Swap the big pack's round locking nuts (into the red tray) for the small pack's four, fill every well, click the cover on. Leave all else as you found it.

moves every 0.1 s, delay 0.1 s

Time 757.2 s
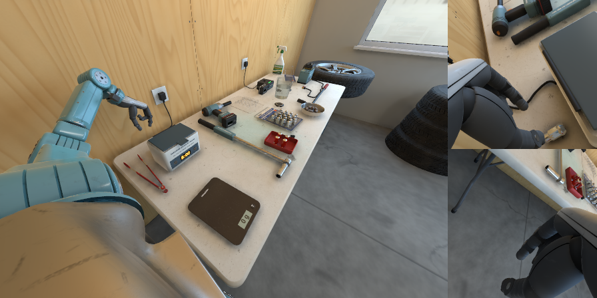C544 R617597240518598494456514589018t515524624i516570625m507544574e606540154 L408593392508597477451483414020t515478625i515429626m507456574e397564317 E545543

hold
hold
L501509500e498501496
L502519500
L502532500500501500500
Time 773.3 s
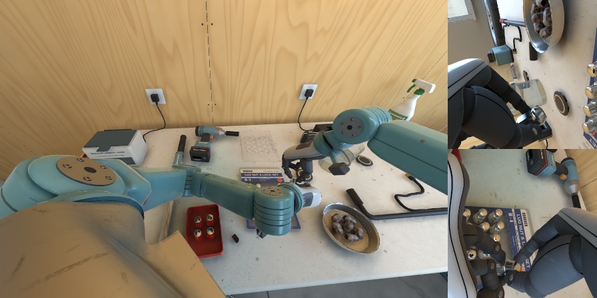C544 R551592321519597486434524571003t516534624i516560625m507544570e584536246 L551598318512557581401500516009t516471624i516440626m507455563e467595321 E545543

R500499501m500500497 L500498500t500502500i500499500
R501497503 L499497496t500502500i500498500
R502494505m500500497 L498494492t500506500i500492500m500500502
R507491508 L497492489t500506500i500491500m500499504
R512490511t501515495m500500497 L493492491498498500500t499499500i499498500m500501505
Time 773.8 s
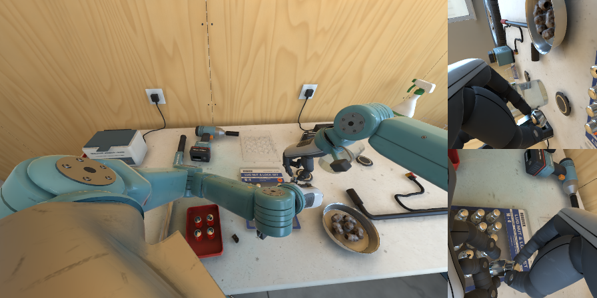C544 R552590323519597486434524571003t516534624i516560625m507544566e583535247 L551596315513557581401500516016t516475625i516434626m507455564e469595320 E545543

R519491512 L483496505495494500500t499502500i499496500m499500506
R521493510501500500500e495497504 L473502522491491501500m499501505
R512498508503499500500m500501498e499498500 L466507533488489501500
R502502506505499499500 L463509538487487500500m500500502
R493506504507499499500 L462509540487486500500t500501500i500499500m500500502
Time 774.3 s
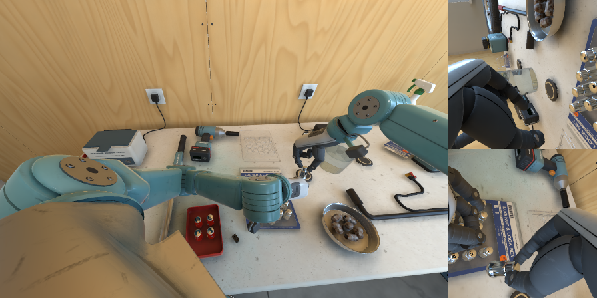C544 R560587328519597488433522571003t515534624i516560625m507544563e581535249 L540596322503567574400500504021t515478625i515429626m506456571e461595322 E545543

R489510502508498499500 L462509540487487500500
R486512501508498499500 L466506541487487499500e458485510
R486512501508498500500 L473503545488487498500m500501501
R486512502508498500500 L485502550488486497500
R488513502508499500500 L496503555487486496500m500501501
